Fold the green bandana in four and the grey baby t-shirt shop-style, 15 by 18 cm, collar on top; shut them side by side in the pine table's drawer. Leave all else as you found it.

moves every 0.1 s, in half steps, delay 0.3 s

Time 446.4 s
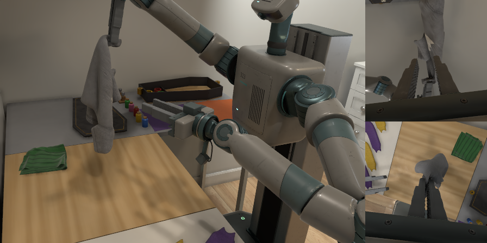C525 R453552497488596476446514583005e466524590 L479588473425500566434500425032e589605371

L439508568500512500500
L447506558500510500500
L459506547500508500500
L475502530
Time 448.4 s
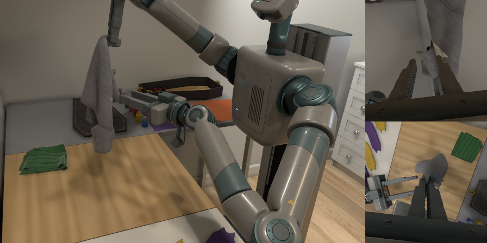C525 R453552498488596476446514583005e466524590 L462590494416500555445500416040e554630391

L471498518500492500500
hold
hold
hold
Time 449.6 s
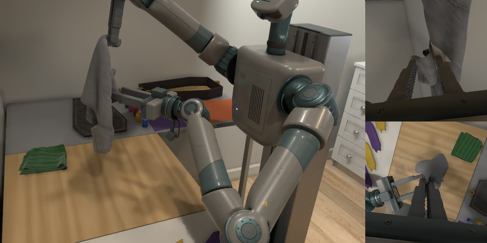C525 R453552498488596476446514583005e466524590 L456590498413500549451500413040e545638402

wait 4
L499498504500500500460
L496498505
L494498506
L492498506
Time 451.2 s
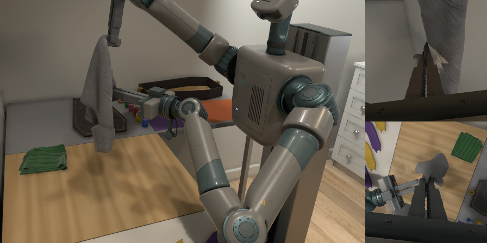C525 R453552498488596476446514583005e466524590 L454590498413500549451500413004e544638403

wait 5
R503498505 L506498494495504496500
R501498509496502499500 L511496487490506492500
R499498515495502496500 L517490474481512487500
R498500518493502496500 L523486463475514481500
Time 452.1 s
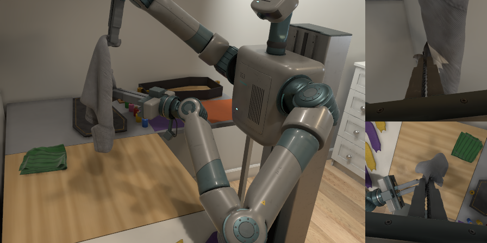C525 R453552498488596476446514583005e466524590 L454590498413501549451500413004e544637402

R497502522494502494500 L525480458470518477500e528344410
R497502522494502494500 L525476456468518475500e529336419
R496502524492502493500 L525470458468520475500
R497504522492502493500 L524466460468520475500
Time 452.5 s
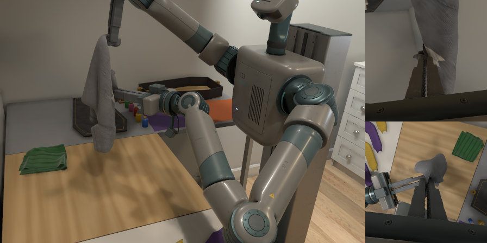C525 R452552500489596473447517583005e465525594 L457589493417514554445494417004e546621391

R495506521492504493500 L525462464468520475500
R495508521494504494500 L524460468470522475500
R497510522493502496500 L523456470470522475500
R497514522493502496500 L522452472472524476500
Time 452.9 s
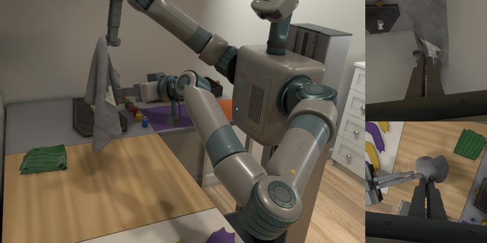C525 R451553503493595469449523583005e464528599 L460584486426534558435488424004e550597382

R497518520493502496500 L522444474472524476500
R497522520494502494500 L520440477472524476500
R497524520494502494500 L518438479474524476500
R498524518494502494500 L517438480474522476500
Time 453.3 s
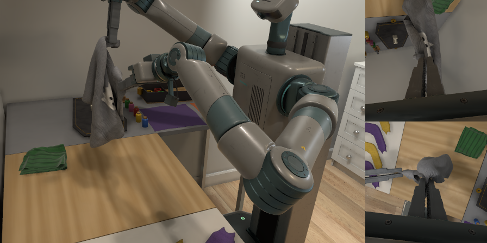C525 R450555507495594466451527583005e463531604 L463578481439552559425487435004e550581382

R499520516 L514444484479518480500
R500516513495502496500 L512454489484514486500
L509470492490508492500
hold
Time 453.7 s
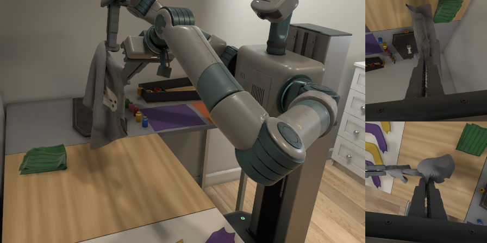C525 R449560510498593463453532582005e462536609 L465567478455569557416489447004e544569387

L503494499498502499500
hold
hold
hold
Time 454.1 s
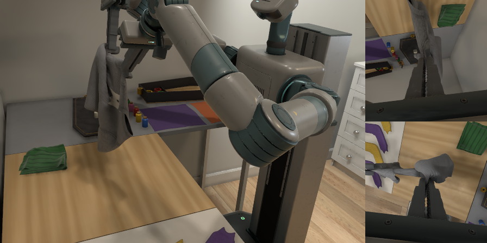C525 R449561510498592462453533582005e461537611 L466565477458571556414489450004e542564389

hold
hold
hold
hold
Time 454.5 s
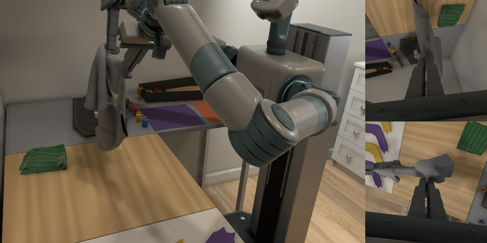C525 R449561510498592462453533582005e461537611 L466565477459571556414489450004e542565389

hold
hold
hold
hold
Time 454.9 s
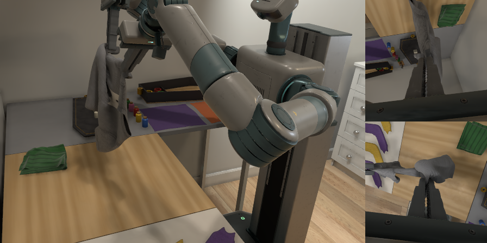C525 R449561510498592462453533582005e461537611 L466565477459571556414489450004e542565389

hold
hold
hold
hold
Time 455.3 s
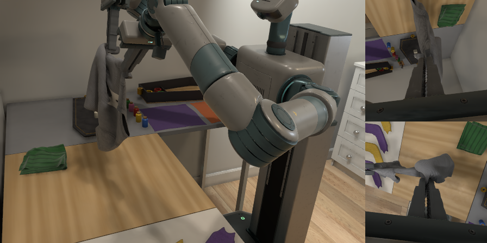C525 R449561510498592462453533582005e461537611 L466565477459571556414489450004e542565389

hold
hold
hold
hold
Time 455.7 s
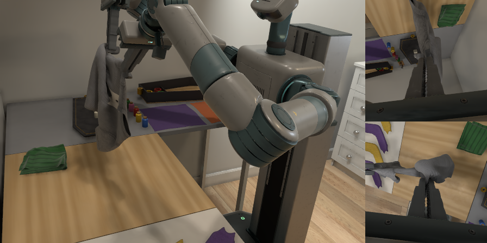C525 R449561510498592462453533582005e461537611 L466565477458571556414489450004e542565389

hold
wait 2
R502500501500500500535
hold
hold
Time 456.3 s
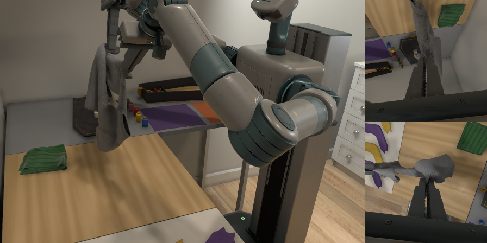C525 R449561510498592462453533582005e461537611 L466565477458571556414489450004e542565389

hold
hold
hold
hold
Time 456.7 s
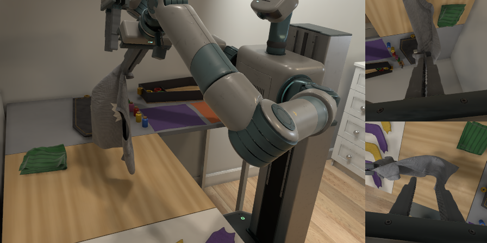C525 R449561510498592462453533582040e461537611 L466565477459571556414489450004e542565389

hold
hold
hold
hold
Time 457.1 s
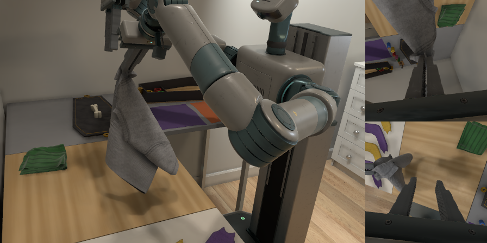C525 R449561510498592462453533582040e461537611 L466565477459571556414489450004e542565389

hold
hold
hold
hold
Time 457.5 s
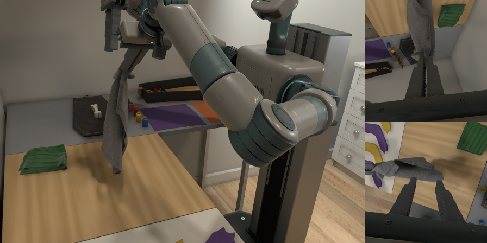C525 R449561510498592462453533582040e461537611 L466565477459571556414489450004e542565389

hold
hold
hold
R498488512497504497500 L504488501
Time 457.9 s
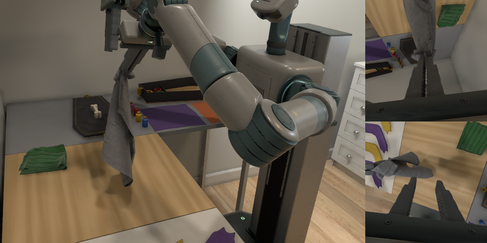C525 R449561510498592462453533582040e461537611 L466565477459571556414489450004e542565389

R494478523492510493500e507502523 L504476501
R486468542486518485500e511506544 L504460501
R482464553484524480500e511514554 L503448503
R481468555480526477500 L503446505
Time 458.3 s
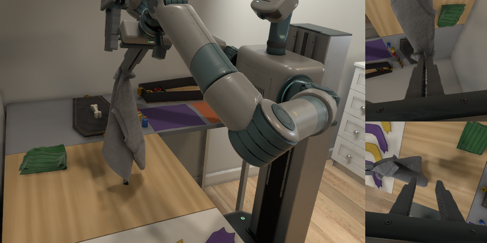C525 R449559512499592460456536583040e462537612 L466563477459571556414489450004e542564389

R486478548482528473500 L501450504
R492488535485528470500 L501460503
R497494527488526466500 L502468501
R500498519491526465500 L502474501
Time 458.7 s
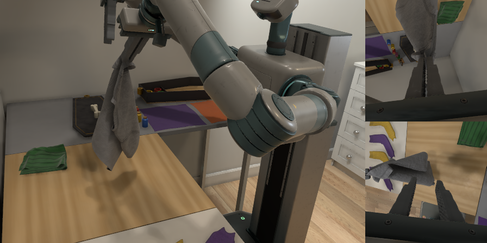C525 R446555520504587451474548583040e463540622 L466555477459572556414489450004e541559391

R501500517491526465500 L502476501
R501502515491526465500 L501476503
R503504516491526465500 L501476503502502501500
R505506516491526465500 L501476503
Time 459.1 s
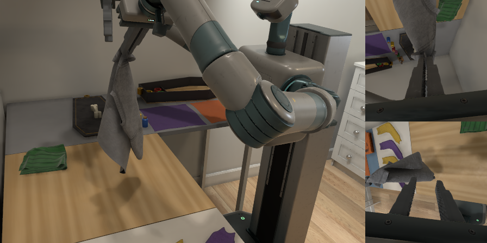C525 R445555523512583446493555583040e464544627 L466551477459571556414489450004e540556393

R505508516491526465500 L502478501
R505510516491524465500 L502478501501500503500
R503510516491524465500 L502478501e501486504
R503512516491526463500 L502478501
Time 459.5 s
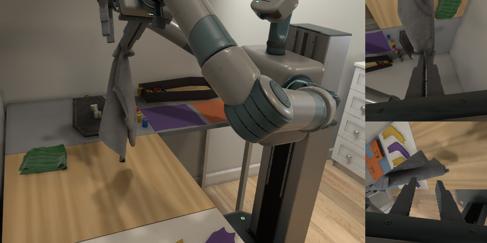C525 R445556526520576438519559579040e464549632 L465548478459571557414490451004e539555394

R504514514491526463500e511530537 L502478501502500501500
R506516515491526463500e514532541 L501478503
R506518515491526465500e516532541 L501478503
R506520515491526465500e516536541 L501478503
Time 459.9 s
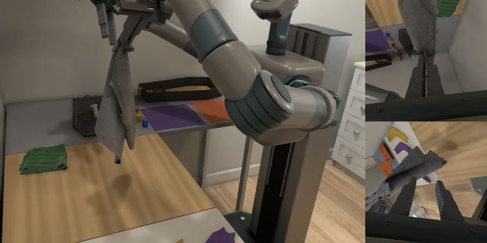C525 R445558528525570432538557573040e466554638 L465545478458571557414489450004e540552394

R504522514491526465500e516540541 L501480503501500503500
R506524513489524465500e518540542 L501480503
R506526513489524465500 L502482501
R507530511491524465500 L502482501
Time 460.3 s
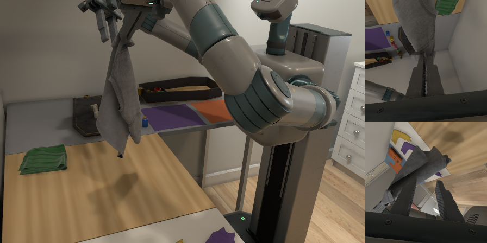C525 R446562531527560424561550561040e468559645 L465541478458570558414489450004e539550396

R507530511491526465500 L501482503502500501500
R507534511491526463500 L501482503
R507534511491526463500 L501482503
R507538511491526463500 L502482501
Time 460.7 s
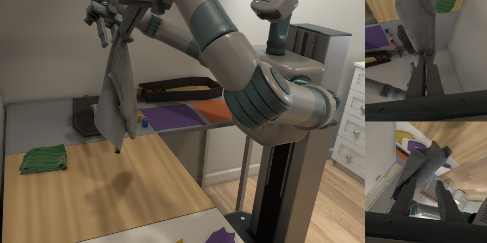C525 R446567533527550418578540549040e472565652 L464539479458569558414489450004e539549396

R508540509491526465500 L502482501
R508542507491526465500 L502482501502502501500
R508544507491526465500 L501482503
R508548507491526465500 L501484503
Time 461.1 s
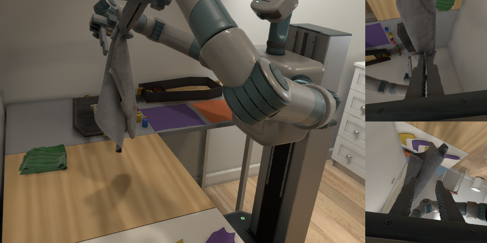C525 R447572534524542412589527537040e477571659 L464537479458569558414489450004e538548397

R511548506491524465500 L501486503501500503500
R511544506491520470500 L501488503
R509534503493516477500 L502490501
R506520502496512486500
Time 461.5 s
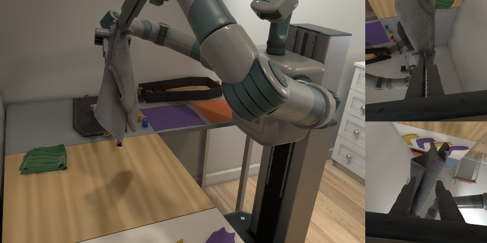C525 R448581536518532407597508521040e483577666 L464534480458569559414489451004e538546398

R504510499498506493500
R503502499
hold
hold
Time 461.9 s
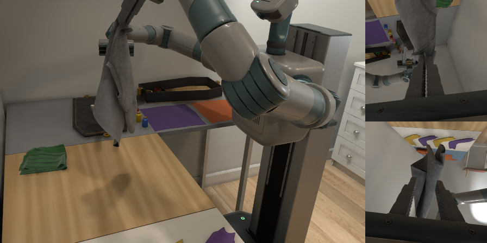C525 R448584536515528405599500515040e487579669 L464533480457568559414489450004e538546399

hold
hold
hold
R503498497 L505498497
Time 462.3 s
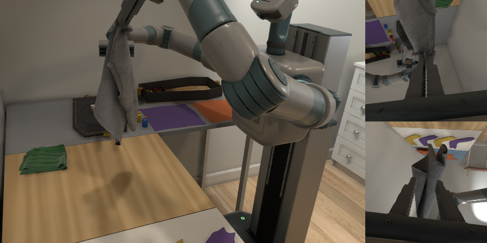C525 R448585536515528405599500515040e487580669 L464533480457568559414489450004e538546399

hold
hold
hold
hold
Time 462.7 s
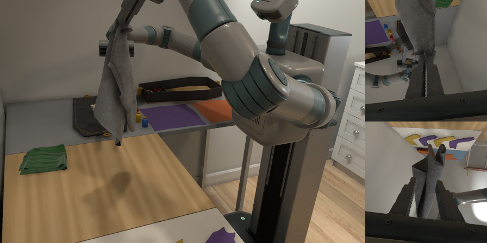C525 R448585536515528405599500515040e486580669 L464533480457568559414489450004e538546399

hold
hold
hold
hold
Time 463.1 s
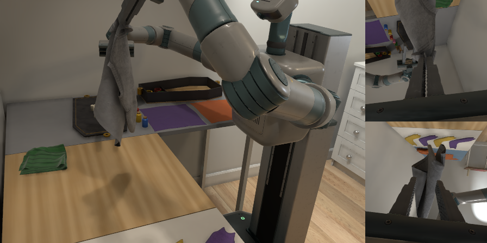C525 R448585536515528405599500515040e486580669 L464533480457568559414489450004e538546399

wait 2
L504498499497504501500
R505500497 L506498500493508502500
R504502495500498500500 L506500502487516506500
R504504495 L508502503483520507500
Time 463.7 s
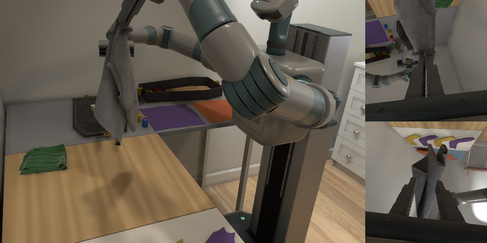C525 R448585536515528405599500515040e486580669 L464533480457568559414489451004e538546399

R503504492 L508502503480524510500
R503504492500498500500 L508502501478524509500
R504504493 L509502503478524509500
R504506493500496500500 L509502503478524509500
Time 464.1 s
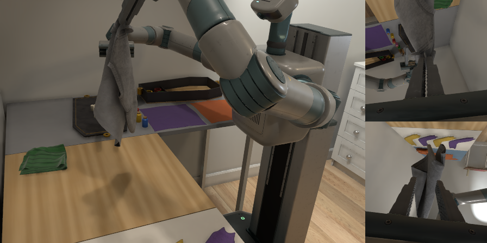C525 R448585535515528405599500516040e486580668 L464534480461572558410483460004e536545401

R504506493 L508502503478524509500
R503506492 L508504501477526511500
R503504492500498500500 L508504501477526511500
R503504492499498502500 L508502501477526511500
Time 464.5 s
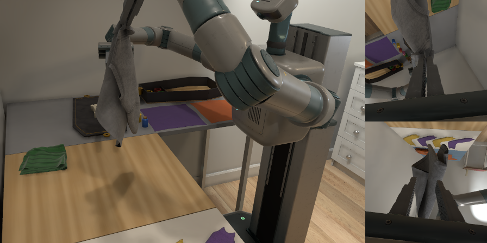C525 R449586534517528405598500517040e485580667 L465534481464576554407475473004e534542404

R503504492499496502500 L508502501478524509500
R502506494 L508502503478524509500
R502506494 L508502503478524509500
R503506492498498499500 L508502503478524509500
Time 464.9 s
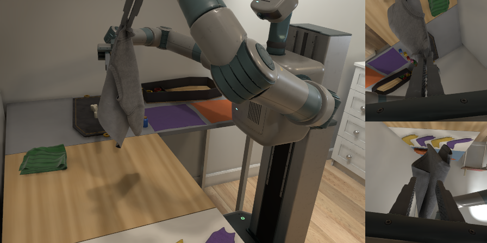C525 R449588533518528406598500519040e484580667 L466535481467581549406466492004e532540407

R504504493 L508502501478524509500
R504504493500498500500 L508502501480526510500
R504504493500498500500 L506502500480526510500e502478513
R503506492500496500500 L506502500480526510500e509470511
